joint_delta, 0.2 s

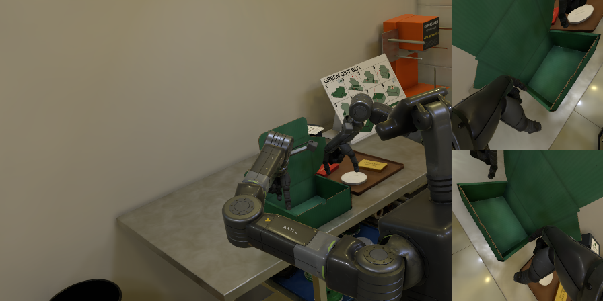R joints 91 46 -57 86 76 -90 10, 587 -258 125, -16 -7 -98, 89 42 -18, 55, tips 15 -1 124, 15 94 125, 6 44 74, -10 41 66, -21 39 60. L joints 107 17 -82 79 78 -80 38, 587 1 124, -16 7 -99, -90 41 17, 54, tips 15 1 125, 15 -94 126, 6 -43 74, -10 -41 66, -21 -39 60. Torso joints 181. Base. Camera -532 926 914, 77 -51 -38, -60 -79 -14

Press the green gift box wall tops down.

R500500500500500500500501t500500500i500500500m500500500r500500499l500500500 L500501500501500500500500i500501500m500500500r500500499l500500500 B500500500
